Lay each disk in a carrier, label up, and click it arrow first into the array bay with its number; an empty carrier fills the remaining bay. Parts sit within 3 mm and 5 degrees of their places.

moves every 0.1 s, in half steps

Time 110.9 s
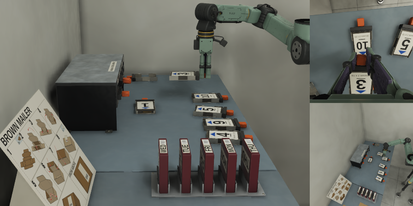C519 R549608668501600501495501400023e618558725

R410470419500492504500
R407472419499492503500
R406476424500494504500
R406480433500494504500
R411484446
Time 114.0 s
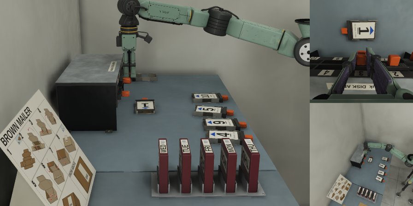C519 R477600641499600501504501400023e562557669

hold
hold
R502500499499502498516
hold
hold
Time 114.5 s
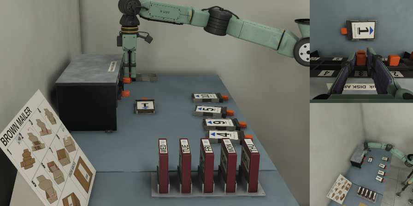C519 R477600641499600500503500400034e562557669

hold
R504500500
R522500502
R543500504
R567500506
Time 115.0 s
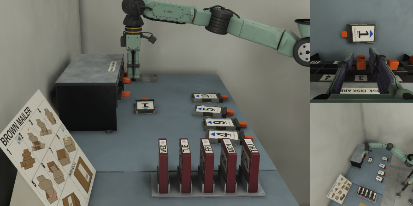C519 R484600642498600501503501400039e567556680

R584500508500500500500
R606506519
R616508528
R624512535
R624512535
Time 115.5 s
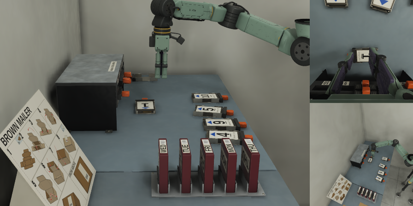C519 R510602647497600501503501400039e582554701

R625516536
R621518538500500496500
R622520540
R620520539
R621522541498502496500
